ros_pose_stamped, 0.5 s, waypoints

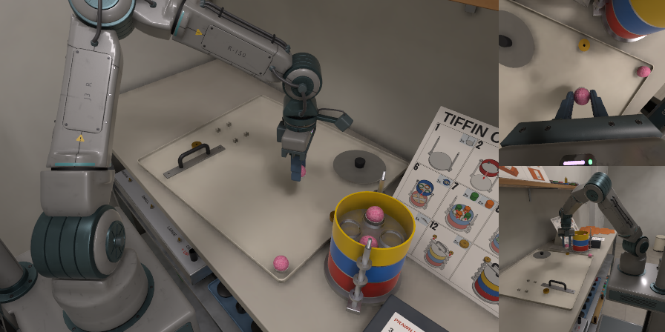R 507 -35 122, 0 -1 -100, -85 -53 0, 31. Base. Camera 55 -482 668, 45 62 -64, 79 -62 -5
pose: {position: {x: 0.5072, y: -0.0346, z: 0.1222}, orientation: {x: 0.875, y: -0.483, z: 0.002, w: 0.002}}
gripper: {position: 0.0308}
base: {forward: 0.0000, left: 0.0000, turn_left: 0.000}

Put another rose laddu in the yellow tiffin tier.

pose: {position: {x: 0.4707, y: -0.1878, z: 0.2095}, orientation: {x: 0.876, y: -0.483, z: 0.001, w: 0.003}}
gripper: {position: 0.0294}
